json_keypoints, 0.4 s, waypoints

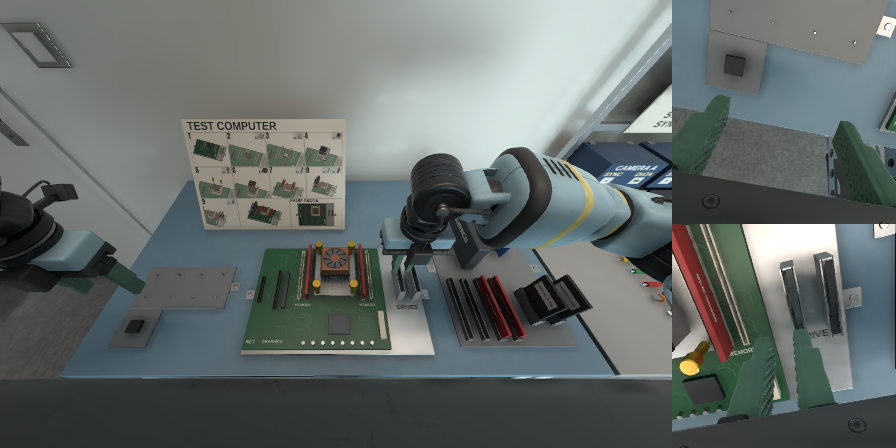R 413 -136 116, 1 1 -100, 0 -100 -1, 16. L 339 375 177, 0 -1 -100, -1 -100 1, 78. Base. Head 0 50. Camera 180 0 526, 64 0 -77, 0 -100 0
{"right": {"points": [412.3, -137.4, 236.4, 413.1, -118.6, 116.6, 413.1, -154.2, 116.3]}, "left": {"points": [339.2, 375.7, 297.2, 339.0, 326.0, 177.5, 339.5, 423.9, 176.9]}, "base": [0.0, 0.0, 0.000], "head": [0.000, 0.874]}

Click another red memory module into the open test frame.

{"right": {"points": [353.4, -273.0, 232.4, 353.0, -255.2, 112.4, 353.1, -290.8, 112.4]}, "left": {"points": [339.2, 375.7, 297.2, 339.0, 326.1, 177.5, 339.5, 424.0, 177.0]}, "head": [0.002, 0.874]}
